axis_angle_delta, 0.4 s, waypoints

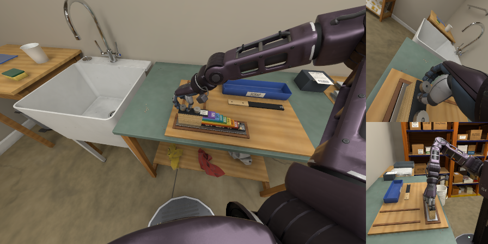R 464 -77 960, 0 0 -100, 62 79 0, 28, tips 13 19 104, 20 60 105, 5 61 105, -8 34 54, -18 33 49. Base. Camera 125 -15 1303, 61 -11 -79, -18 -98 0

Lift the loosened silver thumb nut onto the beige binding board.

position: 0.2 0.0 0.0; gripper: 3.2; thumb: 0.0 -0.1 0.0; index: 0.0 0.2 0.0; middle: 0.0 0.1 0.0; ring: 0.0 0.0 0.1; little: 0.1 0.0 0.1
base: 0.0 0.0 0.0
